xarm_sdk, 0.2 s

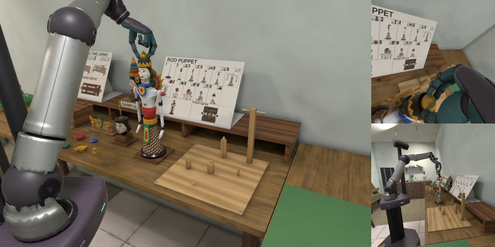R 191 548 431, 1 -1 -100, 97 26 1, 24, tips 15 26 124, 24 66 125, 6 65 125, -10 43 56, -22 42 51. Base. Camera 446 -421 592, -10 90 -42, 99 9 -4
arm.set_servo_cartesian([191.2, 547.8, 431.4, 179.4, 0.7, 104.8])
arm.set_gripper_position(216)
arm.move_thumb(15.1, 26.0, 124.2)
arm.move_index(23.6, 65.7, 124.8)
arm.move_middle(6.2, 65.1, 125.0)
arm.move_ring(-10.1, 42.6, 55.8)
arm.move_little(-21.8, 42.2, 50.9)
base.move(0.0, 0.0, 0.0)

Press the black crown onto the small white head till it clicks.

arm.set_servo_cartesian([190.6, 548.5, 429.9, 179.6, 0.9, 104.9])
arm.set_gripper_position(206)
arm.move_thumb(15.2, 24.9, 124.2)
arm.move_index(23.7, 66.7, 124.9)
arm.move_middle(6.2, 66.2, 125.0)
arm.move_ring(-10.2, 42.7, 55.7)
arm.move_little(-21.2, 41.3, 51.6)
